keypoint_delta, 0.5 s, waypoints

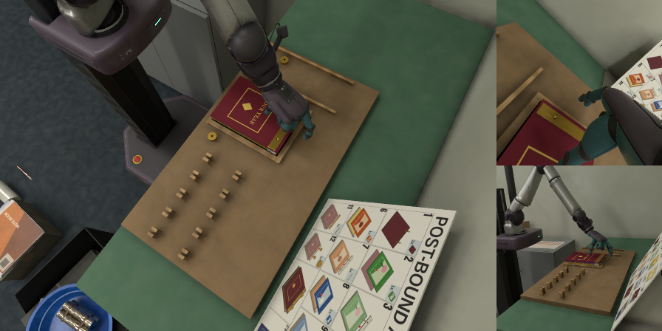R 75 627 345, -4 100 -7, 84 0 -54, 96, tips 15 -12 123, 23 105 124, 6 105 126, -10 40 66, -22 39 59. Base. Camera 702, -4 94 34, 100 4 0

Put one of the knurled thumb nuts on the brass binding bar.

R465481497528501482474501518t499521501i500479500m500479499r500500500l500500500 B500500500
